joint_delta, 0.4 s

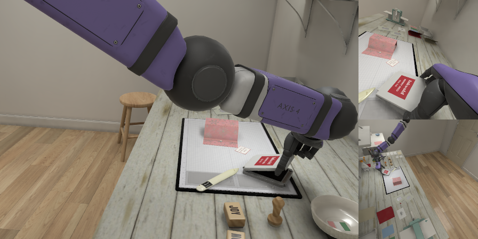R joints 47 47 33 -54 -47 13, 556 -319 53, -2 27 -96, 100 -6 -4, 53, tips 15 -2 122, 15 99 120, 7 32 71, -8 29 65, -17 31 58. Torso joints 350. Base. Camera -155 -371 434, 83 41 -39, 46 -89 4

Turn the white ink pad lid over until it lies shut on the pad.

R501512435543539437485t500509501i500492502m500500501r500500499l501500501 B500500500
